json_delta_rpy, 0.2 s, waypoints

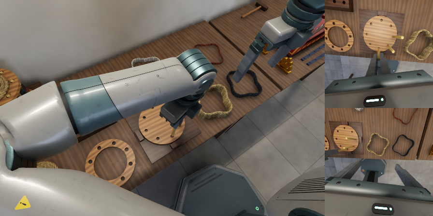R 438 -58 302, 0 0 -100, 0 -100 0, 128. L 430 198 171, 0 0 -100, 34 -94 0, 11. Base. Camera 267 362 701, 39 -24 -89, -45 -89 5

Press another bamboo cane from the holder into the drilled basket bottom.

{"right": {"position": {"x": 0.0, "y": 0.2, "z": 0.1}}, "left": {"position": {"x": 0.1, "y": 0.2, "z": -2.6}, "grip": 0.00}}
